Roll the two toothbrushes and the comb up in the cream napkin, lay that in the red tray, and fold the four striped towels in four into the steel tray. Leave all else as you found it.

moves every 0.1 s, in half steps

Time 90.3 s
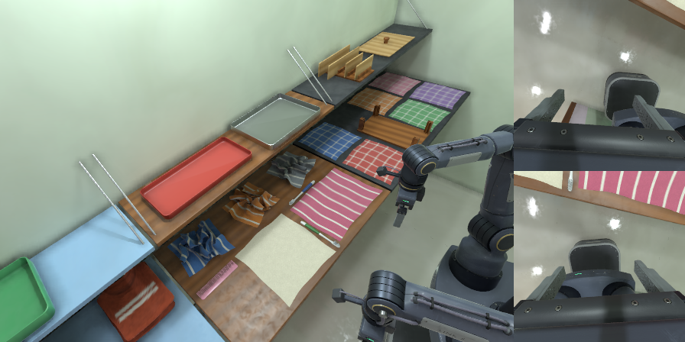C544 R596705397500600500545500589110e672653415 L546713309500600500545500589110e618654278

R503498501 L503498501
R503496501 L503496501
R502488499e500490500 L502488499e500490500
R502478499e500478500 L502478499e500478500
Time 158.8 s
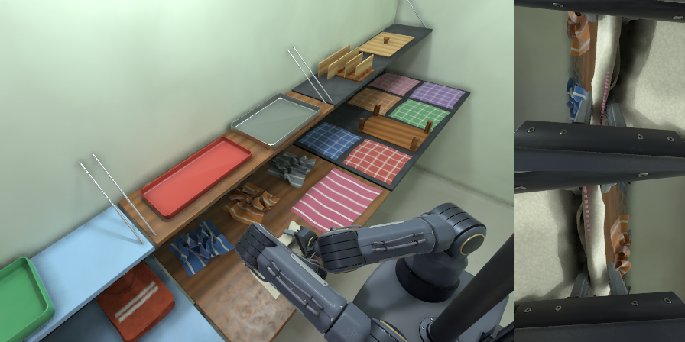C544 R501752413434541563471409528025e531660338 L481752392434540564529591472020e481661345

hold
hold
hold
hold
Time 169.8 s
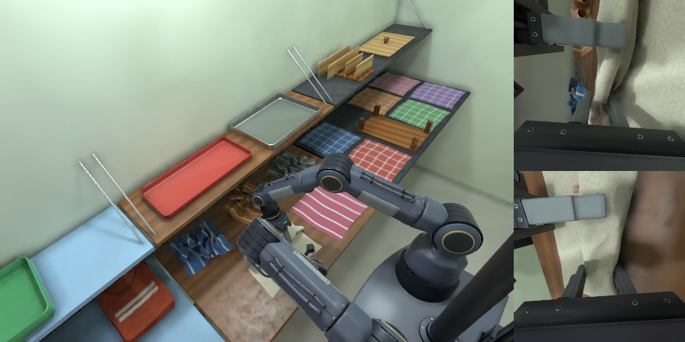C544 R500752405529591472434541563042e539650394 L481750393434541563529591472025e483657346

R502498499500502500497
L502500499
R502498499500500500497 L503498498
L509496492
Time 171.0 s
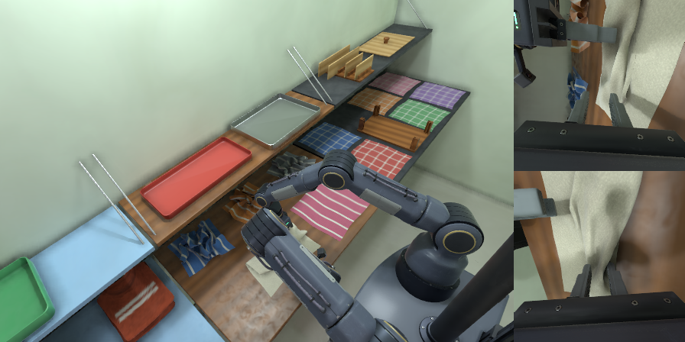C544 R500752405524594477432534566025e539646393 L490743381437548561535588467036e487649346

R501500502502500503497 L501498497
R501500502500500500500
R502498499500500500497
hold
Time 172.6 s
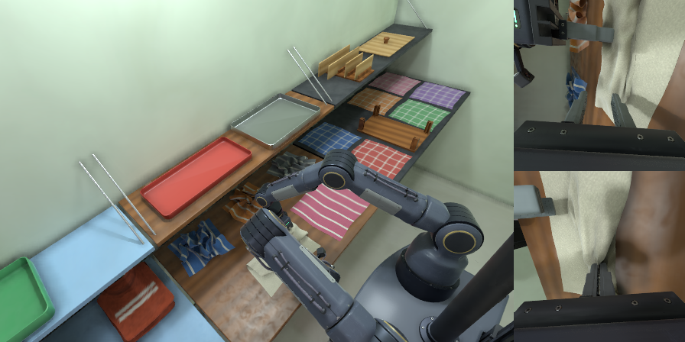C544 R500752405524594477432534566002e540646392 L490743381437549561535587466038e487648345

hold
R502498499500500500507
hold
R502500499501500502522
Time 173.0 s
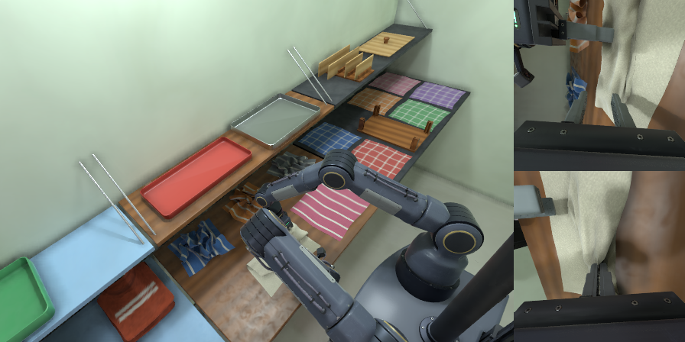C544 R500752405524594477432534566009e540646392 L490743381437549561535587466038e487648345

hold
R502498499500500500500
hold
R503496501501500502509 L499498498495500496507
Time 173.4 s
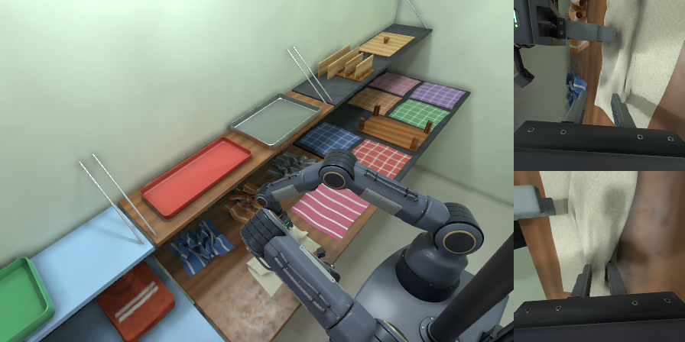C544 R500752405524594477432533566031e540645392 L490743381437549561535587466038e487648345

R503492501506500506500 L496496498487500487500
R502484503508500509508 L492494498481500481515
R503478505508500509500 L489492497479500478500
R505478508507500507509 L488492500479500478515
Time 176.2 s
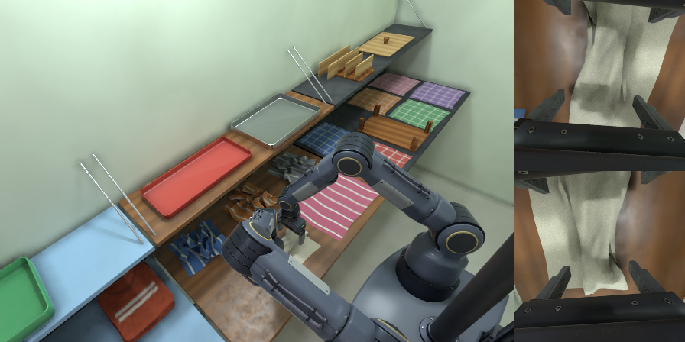C544 R506752410500600500428500569093e547629388 L484752389500600500572500430110e478639331

R502528499 L503528501
R502522499 L502522499
R502518499 L502516499
R502512499 L502512499
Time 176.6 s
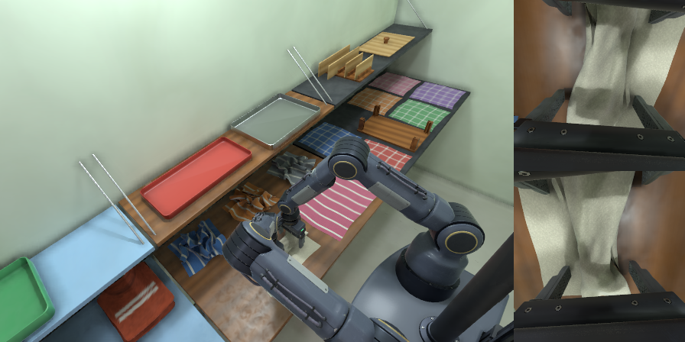C544 R506757410500600500428500569093e545632389 L484756389500600500572500430110e478643333

R502506499 L502508499
R502502499500500500497 L502504499500500500496
L502500499
L503498498
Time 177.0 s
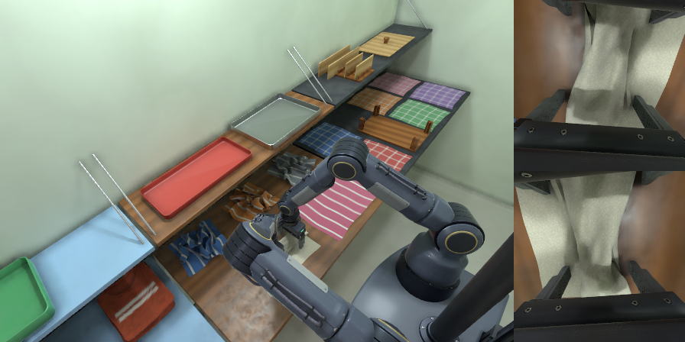C544 R506757410500600500428500569090e544633389 L484757389500600500572500430110e478643333

R503500498
R503500498501500502497 L504498495
R503498498
R503498498500500500497 L504498495500500500496
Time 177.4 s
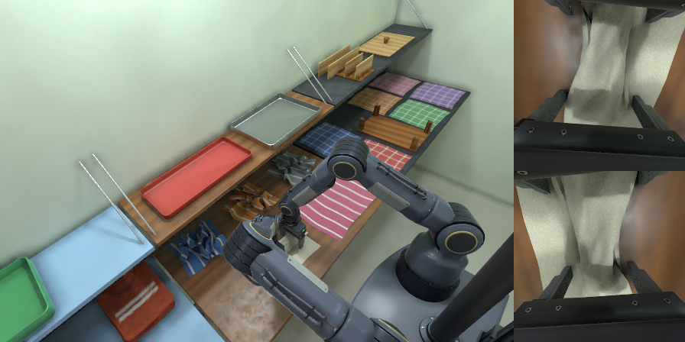C544 R506757409500600500428500569084e544633389 L485757388500600500572500430103e478643333

L503498498500500500496
R502498499500500500497 L503498498500500500496
R503498498 L503500498500500500496
R502498496500500500497 L505498497500500500496
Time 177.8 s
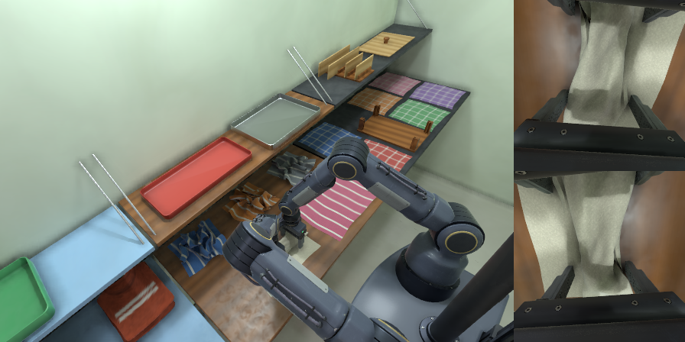C544 R506757409500600500428500569078e544633389 L485757388500600500572500430095e478643333

L505498497500500500496
R502498499500500500497 L503498498501500502496
L503500498501500502496
R503498498500500500497 L503498498500500500496
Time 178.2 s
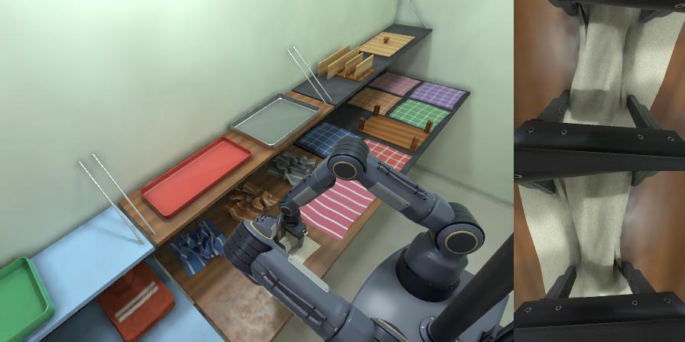C544 R506757409500600500428500569072e544633389 L486757388500600501572501430087e478642333

L503498498500500500496
R502498499500500500497 L502498499500500500496
L502500499500500500496
R502500499501500502497 L502500499500500500496
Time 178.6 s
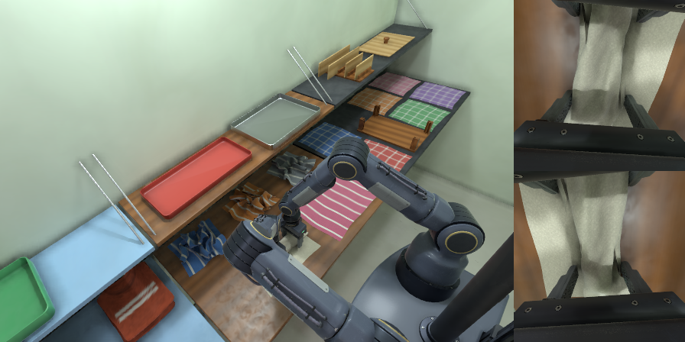C544 R507757409500600500428500569066e544633389 L486757387500600500572500430080e478642333

R502500499 L502500499500500500496
R502498499500500500497 L502498499500500500496
L502498499500500500496
R502498499500500500497 L502498499500500500496
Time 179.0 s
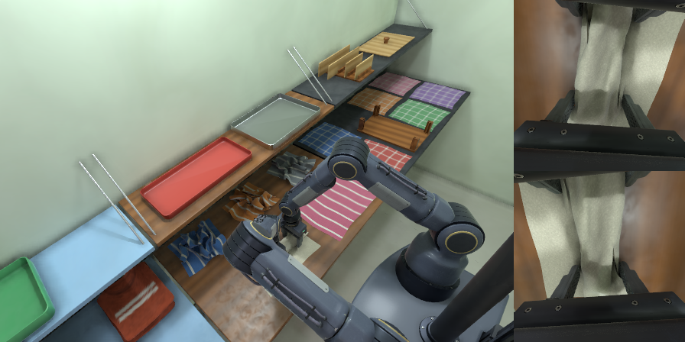C544 R507757409500600500428500569060e544633388 L486757387500600500572500430072e478642333

L502498499500500500496
L502498499500500500496
L502498499500500500496
L502498499500500500496
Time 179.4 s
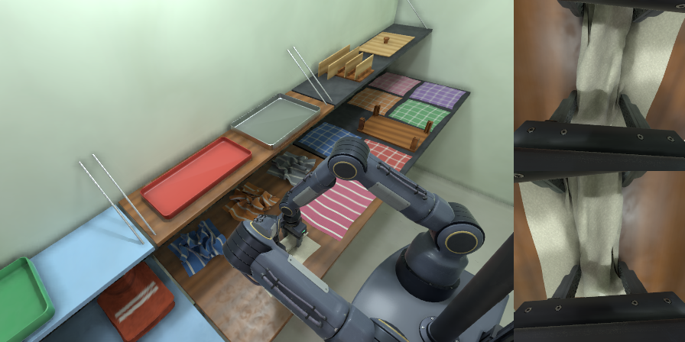C544 R507757409500600500428500569060e544633388 L486757387500600500572500430064e478642333

L502498499500500500496
R502500499500500500497 L502500499500500500496
R502500499500500500497 L502500499500500500496
hold
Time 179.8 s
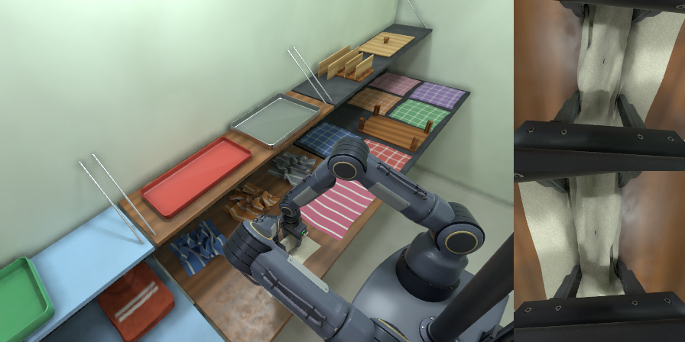C544 R507757409500600500428500569057e544633388 L486757387500600500572500430058e478642333

hold
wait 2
R500498500500500500508 L500498500501500502507
R500496500500500500515 L500496500501500502514
R500496500 L500494500
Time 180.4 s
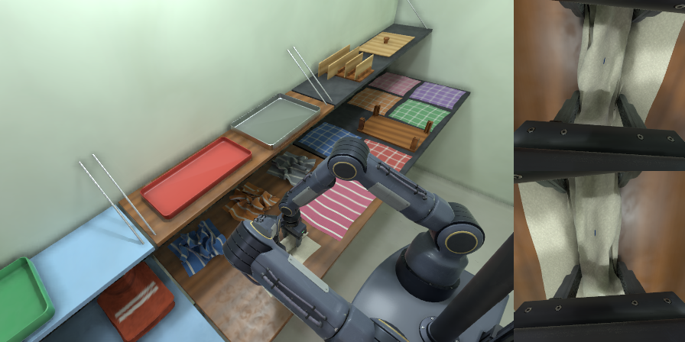C544 R506757409500600500428500569059e544633388 L486757387500600501572501430058e478642333

R501492502 L500492500
R500480500e505490492 L501480502
R502466499e510480489 L501468502
R503458498e514474489 L500458500
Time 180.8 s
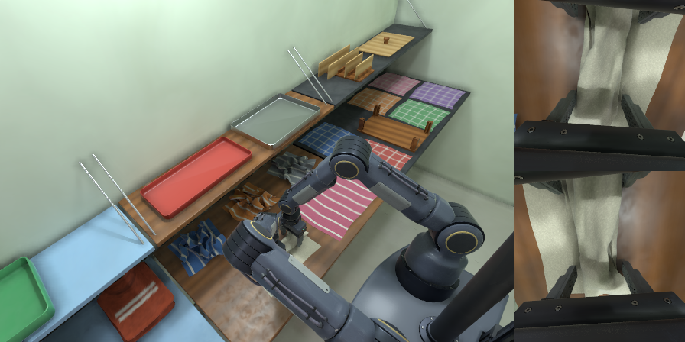C544 R506754409500600500428500569072e545630387 L485754388500600501572501430072e479640332

R503460501500500500496 L499460498500500500491
R507472503 L495470496
R511484507500500500492 L491484489498500501482
R520492516 L481490481
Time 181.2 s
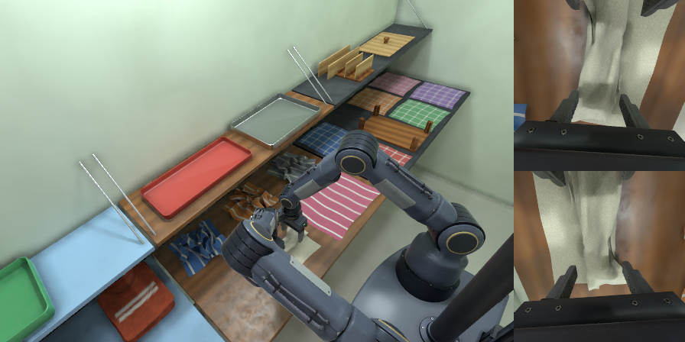C544 R507748410500600500428500569070e548626387 L484748387499600500572501430058e479636329

R527492524500500500490 L473492472500500500486
R534494531 L465494463
R535496530 L462496462e477502463
R524498520 L475498475e482506476
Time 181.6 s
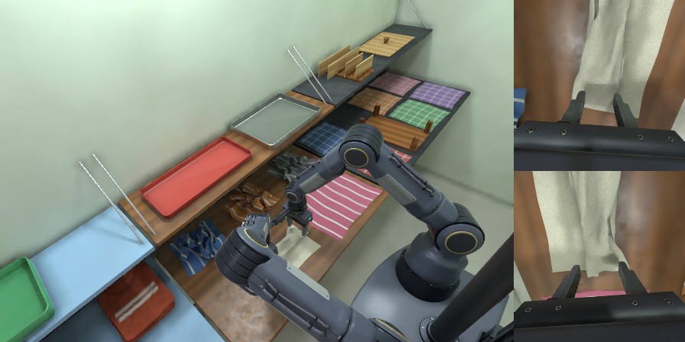C544 R513747415500600500428500570060e552624391 L477747381500600500572501430044e476635322

R511498507 L491498489e492506491
Le501502502
hold
hold
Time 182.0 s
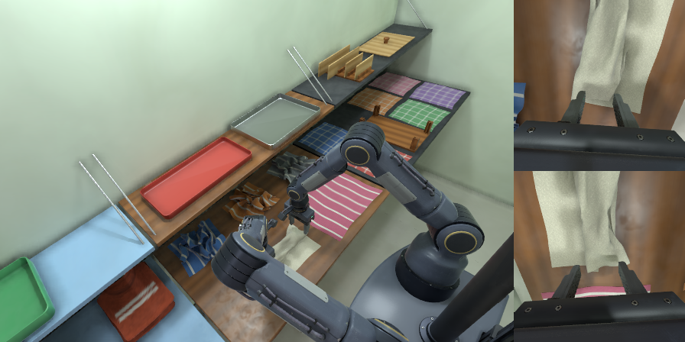C544 R515747416500600500428500569060e553624392 L476747379500600500572501430044e475635321

R511512495500500500489 L508512490500500500497
R519524493500500500478 L514526482500500500494
R520530494 L515532479
R514528496 L510526486
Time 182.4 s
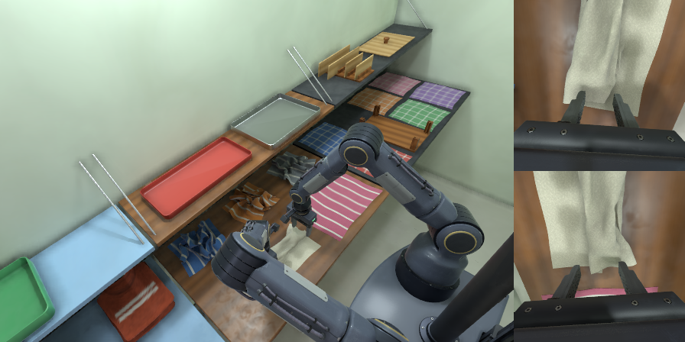C544 R517751416500600500428500570055e552625393 L478751377500600500572500430044e475636322

R508526497 L505524492
R503524498 L503524498
R502520499 L502520499
R502514499 L502514499
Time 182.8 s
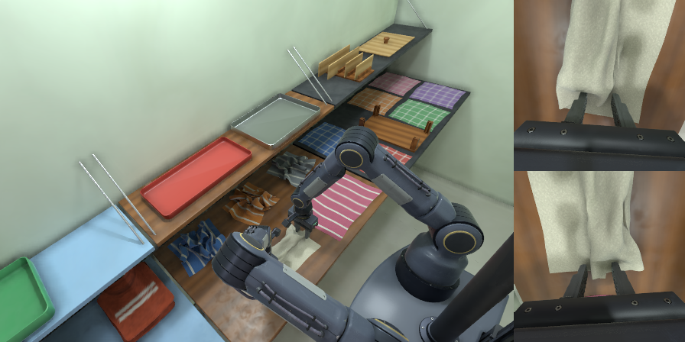C544 R518756415501600500428501569038e550629394 L478756376500600500572500430038e474639323

hold
hold
hold
R502500499501500502495 L502498499500500500495
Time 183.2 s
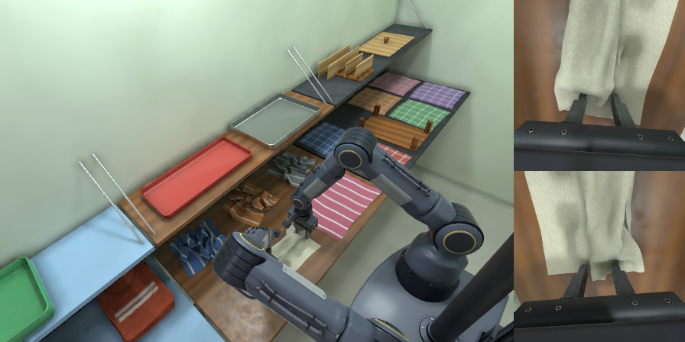C544 R518757415500600500428500570038e550629394 L478757376500600500572500430038e474639324

hold
R502498499500500500500
hold
hold
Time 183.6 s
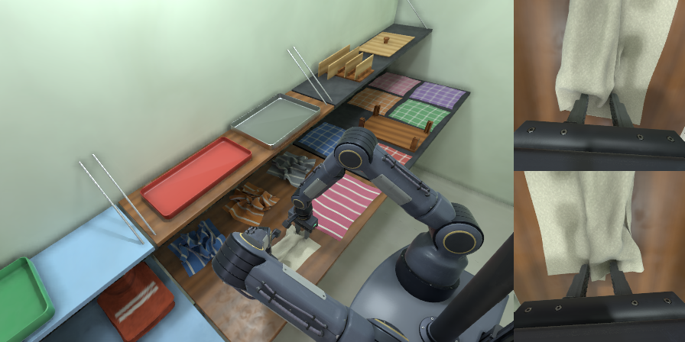C544 R518757415500600500428500570033e550629394 L478757376500600500572500430033e474639324

hold
R502500499500500500494 L502500499500500500494
hold
hold
